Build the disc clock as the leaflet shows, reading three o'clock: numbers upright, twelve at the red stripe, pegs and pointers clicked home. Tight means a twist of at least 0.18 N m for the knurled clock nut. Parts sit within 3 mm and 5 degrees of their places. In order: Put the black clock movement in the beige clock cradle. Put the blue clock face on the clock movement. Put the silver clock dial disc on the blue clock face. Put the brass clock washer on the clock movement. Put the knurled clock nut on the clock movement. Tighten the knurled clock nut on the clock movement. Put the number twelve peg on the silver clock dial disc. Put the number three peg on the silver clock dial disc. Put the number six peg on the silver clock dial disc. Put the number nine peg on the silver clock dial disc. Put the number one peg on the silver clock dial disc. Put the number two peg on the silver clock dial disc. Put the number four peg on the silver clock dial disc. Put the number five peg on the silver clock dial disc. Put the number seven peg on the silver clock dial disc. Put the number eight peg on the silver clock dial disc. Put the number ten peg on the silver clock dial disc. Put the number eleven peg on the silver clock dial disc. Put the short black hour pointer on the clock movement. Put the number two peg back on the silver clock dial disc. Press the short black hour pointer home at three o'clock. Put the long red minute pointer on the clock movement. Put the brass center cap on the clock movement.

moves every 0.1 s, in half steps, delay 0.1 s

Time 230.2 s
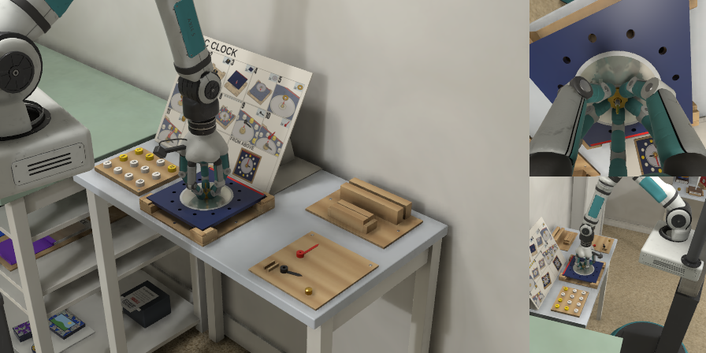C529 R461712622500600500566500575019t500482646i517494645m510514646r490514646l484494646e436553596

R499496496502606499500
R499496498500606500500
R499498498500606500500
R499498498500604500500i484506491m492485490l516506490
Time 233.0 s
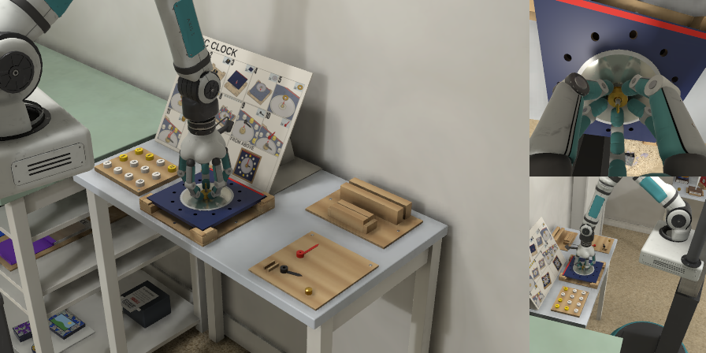C529 R461711622501600500525500403029t500477646i521493646m513518645r487517646l479492646e436553596

R499498496501396502500t500499500i501500501l499500501
R499498496500396500500m501501501
R499498498500396500500
R499498498500394500500l499500500
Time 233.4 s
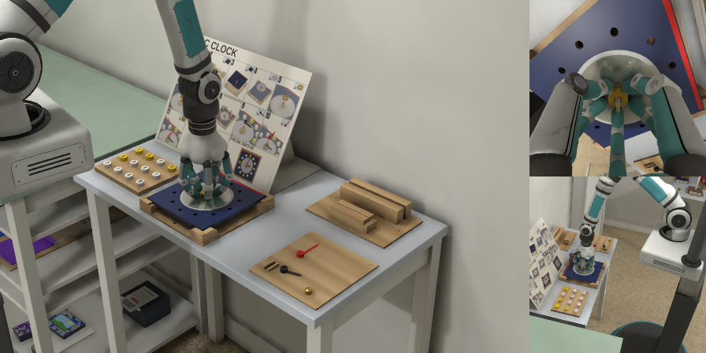C529 R461711622500600500586500449031t500476646i523493646m514519646r486519646l478492647e436553596

R501500497500394500500
R499498498500396500500
R499498498500396500500
R499498498500396500500
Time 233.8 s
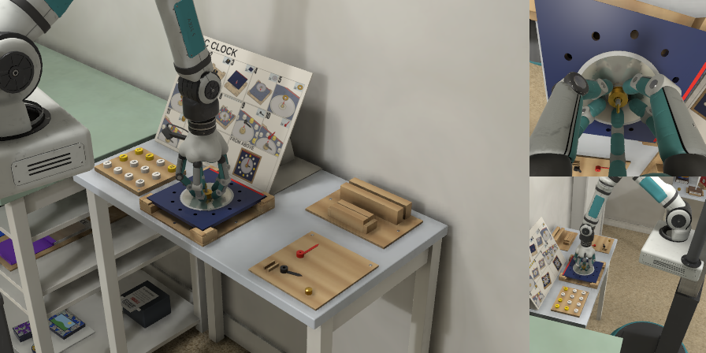C529 R461711622500600500597500526031t500476646i523493647m514519646r486519646l477492647e436553596

R499498498500396500500
R499498498500396500500
R499498496500396500500
R499498496500396500500
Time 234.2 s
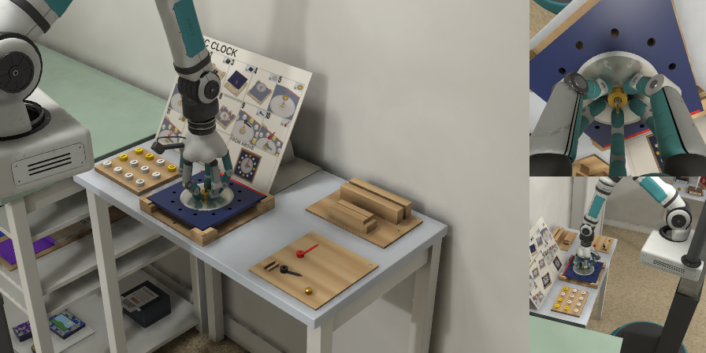C529 R461711622500600500550500587031t500476646i523493647m514519646r486519646l477492647e436553596

R501498497500396500500
R501498497500396500500
R499498498500396500500
R499498498500394500500
